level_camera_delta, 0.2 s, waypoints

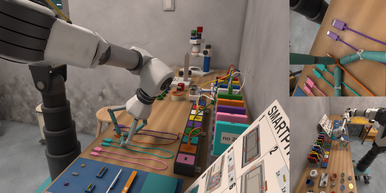R -96 422 663, -46 87 20, 80 50 -34, 12, tips 0 -13 167, 11 6 167, -10 6 167. Base. Camera 409, 0 36 93, 100 1 0

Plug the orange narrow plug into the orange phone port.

R498506500500500501499t500502501i498499501m501499501 B500500500
